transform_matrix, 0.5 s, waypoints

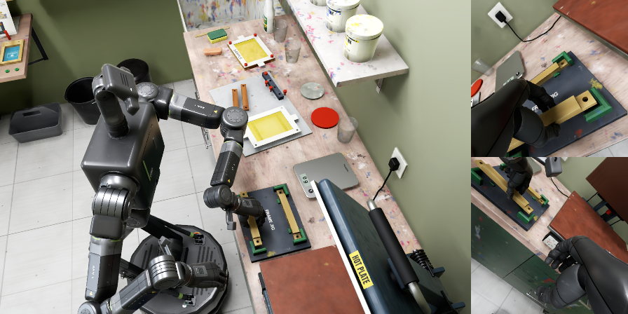R 299 -362 142, 0 0 -100, 91 42 0, 39, tips 15 20 124, 21 74 125, 4 74 125, -12 74 122, -27 76 109. L 418 -114 69, 2 -3 -100, -94 -34 -1, 20, tips 15 -29 124, 24 -64 125, 6 -64 125, -10 -43 55, -22 -42 51. Base. Camera 492 -830 1383, -10 61 -79, 99 10 -5
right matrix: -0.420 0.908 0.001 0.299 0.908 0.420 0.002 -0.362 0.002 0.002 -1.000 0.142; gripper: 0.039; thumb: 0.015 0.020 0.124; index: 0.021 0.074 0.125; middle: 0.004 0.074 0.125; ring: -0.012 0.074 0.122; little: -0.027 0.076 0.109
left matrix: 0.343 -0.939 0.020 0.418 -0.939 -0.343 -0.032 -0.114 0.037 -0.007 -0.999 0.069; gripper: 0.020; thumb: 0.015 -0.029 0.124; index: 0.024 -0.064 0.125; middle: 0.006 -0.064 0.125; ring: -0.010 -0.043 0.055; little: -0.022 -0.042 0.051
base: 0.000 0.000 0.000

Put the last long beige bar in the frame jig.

right matrix: -0.420 0.908 0.002 0.299 0.908 0.420 0.001 -0.362 0.000 0.003 -1.000 0.142
left matrix: 0.382 -0.923 0.042 0.416 -0.922 -0.384 -0.047 -0.116 0.060 -0.021 -0.998 0.058; gripper: 0.005; thumb: 0.016 -0.046 0.119; index: 0.022 -0.056 0.123; middle: 0.006 -0.056 0.122; little: -0.022 -0.042 0.050
